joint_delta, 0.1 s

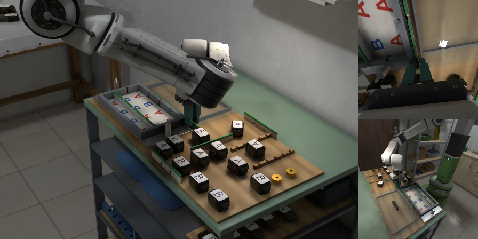R joints 26 58 -95 82 -121 81 -36, 764 190 42, 0 0 -100, 100 9 0, 15. Torso joints 493. Base. Camera 73 -993 871, 41 75 -52, 88 -47 1

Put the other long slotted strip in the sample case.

R500500500500500500500485
